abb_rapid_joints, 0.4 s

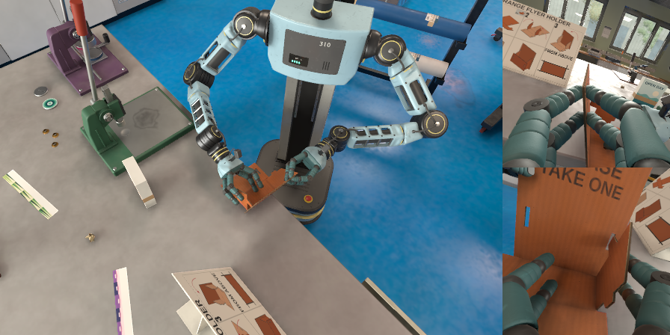R joints 24 40 -35 99 -94 34 -152, 568 -83 43, 53 77 -34, 84 -46 29, 73, tips 19 -45 131, 19 44 131, -19 45 132, -19 -45 131. L joints 38 49 -69 124 -37 -38 -163, 527 41 130, 86 -50 -1, -48 -82 31, 0, tips 19 4 130, 19 -8 131, -19 -7 130, -19 6 130. Torso joints 711. Base. Camera 1109 90 1060, -52 -16 -84, -30 96 1
T_ROB_R: MoveAbsJ [23.8,39.8,-34.9,98.7,-93.7,34.4,-151.6], vmax, fine, tool0;
T_ROB_R: g_MoveTo 72.8;
T_ROB_R: Set_thumb [18.6,-44.8,131.4];
T_ROB_R: Set_index [18.6,44.2,131.0];
T_ROB_R: Set_middle [-18.6,44.6,131.5];
T_ROB_R: Set_ring [-18.6,-45.4,131.0];
T_ROB_L: MoveAbsJ [37.8,49.1,-69.0,123.6,-37.4,-37.8,-162.8], vmax, fine, tool0;
T_ROB_L: g_MoveTo 0.0;
T_ROB_L: Set_thumb [18.8,4.2,130.4];
T_ROB_L: Set_index [18.6,-8.2,130.8];
T_ROB_L: Set_middle [-18.6,-6.8,130.3];
T_ROB_L: Set_ring [-18.6,5.6,130.2];
Set_torso [711.3];
Set_base [0.0,0.0,0.0];

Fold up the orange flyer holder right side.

T_ROB_R: MoveAbsJ [23.1,41.1,-34.5,100.1,-94.2,33.9,-152.1], vmax, fine, tool0;
T_ROB_R: g_MoveTo 72.9;
T_ROB_R: Set_thumb [18.6,-45.0,131.4];
T_ROB_R: Set_index [18.6,44.2,132.0];
T_ROB_R: Set_middle [-18.6,45.0,131.5];
T_ROB_R: Set_ring [-18.6,-51.1,130.5];
T_ROB_L: MoveAbsJ [43.3,48.1,-75.6,124.4,-38.1,-42.0,-167.5], vmax, fine, tool0;
T_ROB_L: Set_thumb [18.3,-17.3,117.9];
T_ROB_L: Set_index [18.6,26.8,103.8];
T_ROB_L: Set_middle [-18.6,26.5,105.6];
T_ROB_L: Set_ring [-18.6,-25.7,107.6];
Set_base [0.0,0.2,0.0];
